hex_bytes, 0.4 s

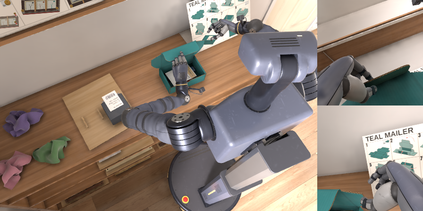R 263 960 889, -74 64 -19, -25 0 97, 21, tips 15 22 124, 15 72 125, 6 44 74, -10 40 66, -22 39 60. L 101 977 767, -10 4 99, 4 100 -4, 1, tips 14 -36 124, 16 -60 127, 6 -45 63, -10 -43 56, -22 -41 51. Base. Camera 1171, -1 90 44, 100 1 0

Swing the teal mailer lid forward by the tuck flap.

800800800800800800C9C800800800800800800800800800800800800800800800800800800800800800C1680C88B8017FB7147E980181E85E802828861801814833800800800
